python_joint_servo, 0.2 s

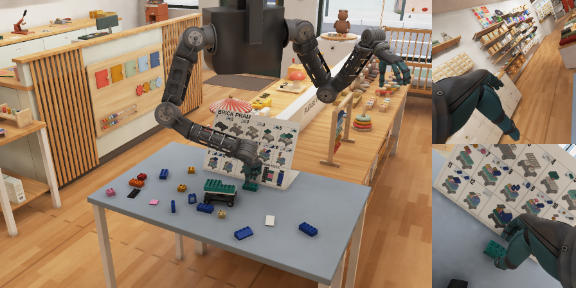R joints 20 31 -62 92 71 -78 -92, 274 -78 44, -4 -2 -100, -73 68 1, 47, tips 15 15 124, 24 78 125, 6 78 126, -10 41 66. L joints 2 26 36 135 44 -90 -4, 449 437 466, 34 -1 -94, -94 0 -34, 96, tips 15 12 123, 21 -106 124, 4 -106 125, -13 -107 122. Torso joints 521. Base. Camera 1733 -706 959, -86 28 -42, 32 95 -2
right.servo_j([0.343, 0.539, -1.076, 1.611, 1.244, -1.358, -1.613])
right.gripper.move(0.047)
right.move_thumb(0.015, 0.015, 0.124)
right.move_index(0.024, 0.078, 0.125)
right.move_middle(0.006, 0.078, 0.126)
right.move_ring(-0.010, 0.041, 0.066)
left.servo_j([0.040, 0.455, 0.635, 2.347, 0.767, -1.574, -0.067])
left.gripper.move(0.096)
left.move_thumb(0.015, 0.012, 0.123)
left.move_index(0.021, -0.106, 0.124)
left.move_middle(0.004, -0.106, 0.125)
left.move_ring(-0.013, -0.107, 0.122)
torso.move(0.521)
base.move(0.000, 0.000, 0.000)

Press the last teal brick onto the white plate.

right.servo_j([0.342, 0.534, -1.078, 1.598, 1.242, -1.353, -1.621])
right.move_thumb(0.015, 0.016, 0.124)
right.move_ring(-0.010, 0.040, 0.066)
